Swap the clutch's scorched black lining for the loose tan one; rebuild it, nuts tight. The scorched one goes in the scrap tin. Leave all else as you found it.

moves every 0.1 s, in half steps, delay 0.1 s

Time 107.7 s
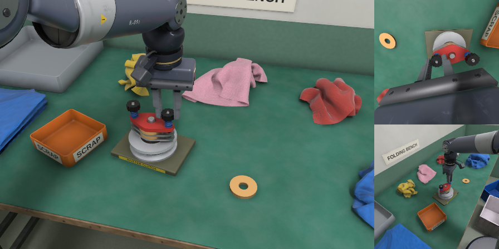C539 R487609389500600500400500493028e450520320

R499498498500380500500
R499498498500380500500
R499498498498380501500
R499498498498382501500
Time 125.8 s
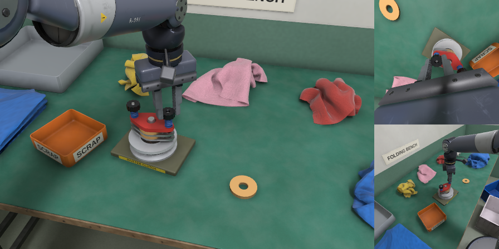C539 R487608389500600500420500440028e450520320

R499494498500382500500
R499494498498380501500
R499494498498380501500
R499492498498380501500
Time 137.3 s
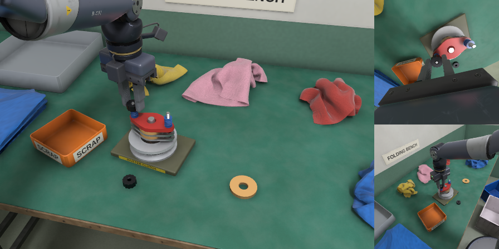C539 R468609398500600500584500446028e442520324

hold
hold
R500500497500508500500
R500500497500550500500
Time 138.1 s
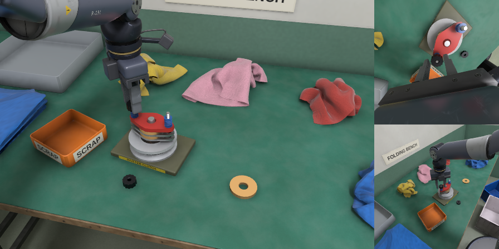C539 R467609398500600500529500404036e442520324

R500498500500618500500
R502500499502618499500
R500500497502620499500
R500498497502618499500
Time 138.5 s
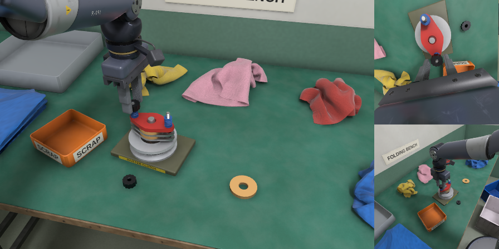C539 R467609398500600500443500418036e442520324

R499498498500618500500
R499498498500620500500
R500498500502620499500
R502498499502618499500
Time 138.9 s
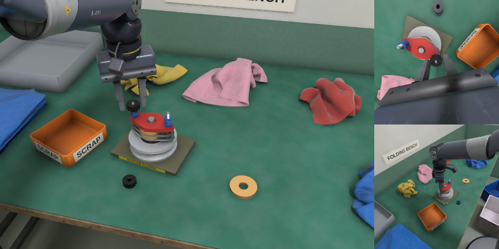C539 R467609398500600500400500492036e442520324

R500500497502620499500
R500500497502618499500
R499498498503620500500
R500498500503620500500
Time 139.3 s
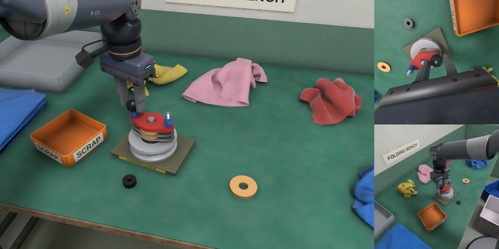C539 R467609398501600500432500573036e442520324

R502498499500618500500
R500498497500620500500
R500500497502620499500
R499500498502620499500
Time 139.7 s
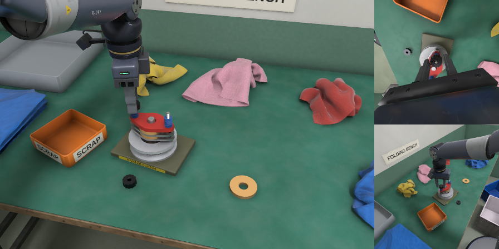C539 R467609398500600500514500599036e442520324

R499498498502612499464
R500498497500570500500
R502498499500524500500
R500498497500504500500
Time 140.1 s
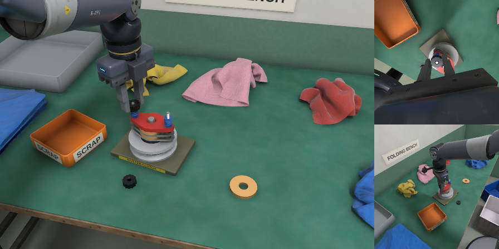C539 R467609398500600500571500571028e442520324

R500498497500492500500
R500498497500450500500
R500498497500406500500
R500498497498386501500
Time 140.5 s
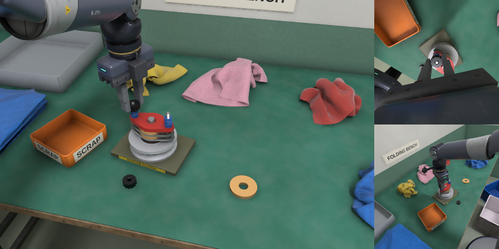C539 R467609398500600500551500586028e442520324

R502498499498380501500
R502498499498380501500
R500498500498378501500
R501498502498380501500
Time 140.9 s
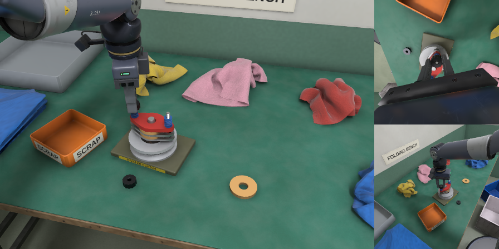C539 R467609398500600500466500594028e442520324

R501498502498380501500
R501498502500380500500
R500498503500380500500
R500498503500380500500
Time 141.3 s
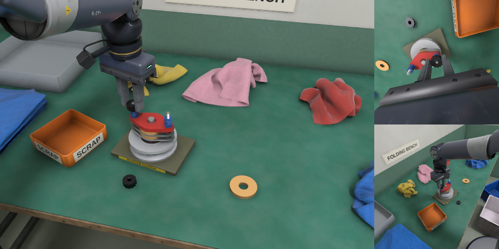C539 R467609397500600500405500532028e442520324

R500498503500380500500
R498498504500380500500
R498498504500380500500
R497498502501380502500
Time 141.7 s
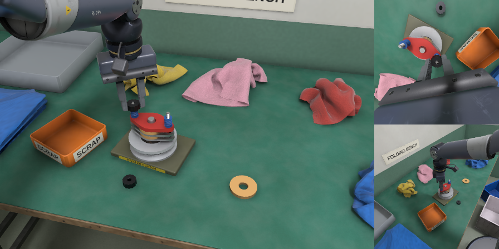C539 R468609397501600499416500445028e442520324

R497498502500382503500
R497498502500382503500
R496498501500380503500
R496498501498380501500
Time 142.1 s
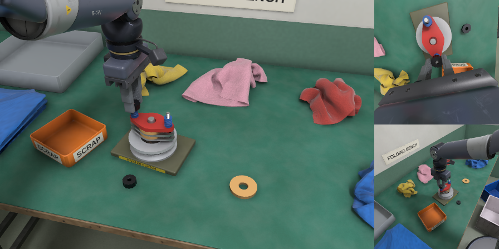C539 R468609398500600500489500401028e442520324

R496498501498380501500
R494498499498380501500
R494498499498388501500
R496498498498430501500
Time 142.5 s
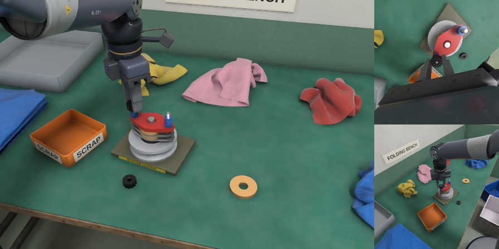C539 R468609398501600501571500429028e442520324

R496498498498474501500
hold
hold
R496498498498502501510
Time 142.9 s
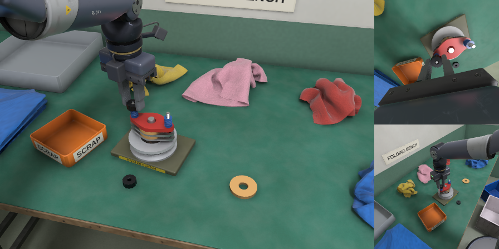C539 R468609398500600501584500446028e442520324

R496498498498502501508
hold
hold
R500500497500508500500
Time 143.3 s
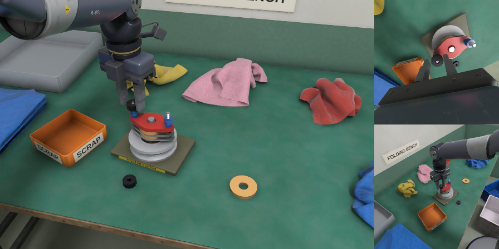C539 R467609398500600500584500446036e442520324

R500500497500550500500
R502498499502594499500
R500498500502616499500
R499498498500620500500
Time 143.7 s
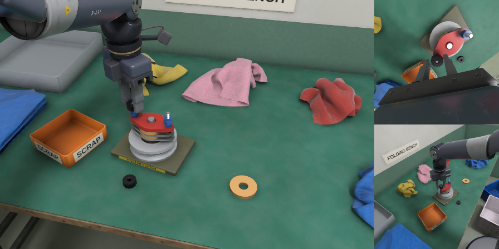C539 R467609398500600500550500413036e442520324

R500498497500618500500
R500500497502618499500
R500500497502620499500
R499498498500620500500
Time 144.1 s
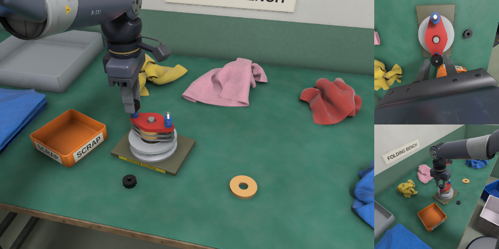C539 R467609398500600500463500407036e442520324

R500498500500618500500
R500498500502622499500
R500498497502620499500
R500498497502620499500
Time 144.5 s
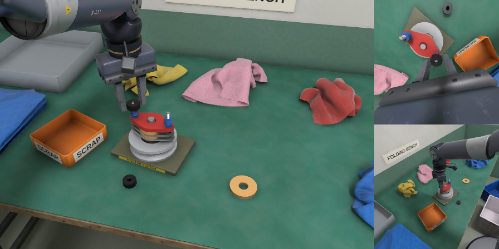C539 R467609398500600500405500470036e442520324

R500500497500620500500
R499500498501620502500
R502498499502618499500
R502498499502620499500
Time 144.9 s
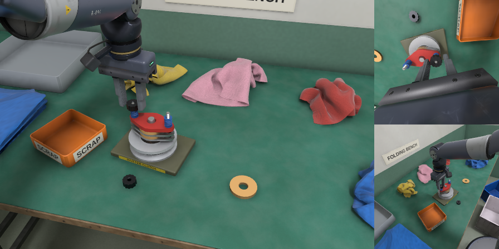C539 R467609398500600500417500556036e442520324

R499498498502618499500
R499498498500618500500
R499498498500620500500
R502500499502622499500
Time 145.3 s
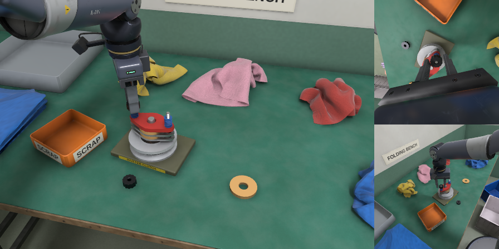C539 R467609398500600499491501600036e442520324

R500500497502620499500
R500498497502612499464
R500498497502570499500
R500498497500526500500
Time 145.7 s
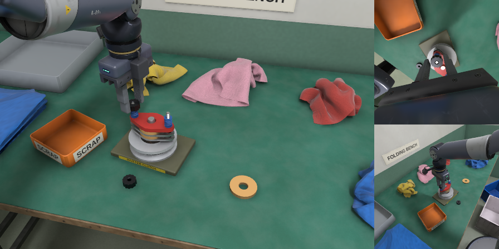C539 R467609398500600500568500574029e442520324

R499500498
R499500498500492500500
R499500498500450500500
R499500498500406500500
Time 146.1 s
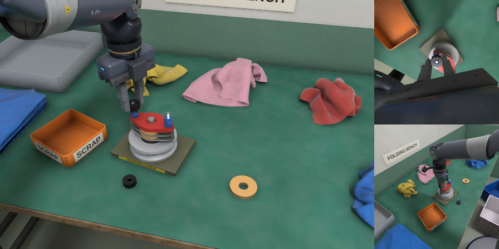C539 R467609398500600500566500575028e442520324

R499500498498384501500
R500498500498382501500
R500498500498382501500
R500498500498382501500
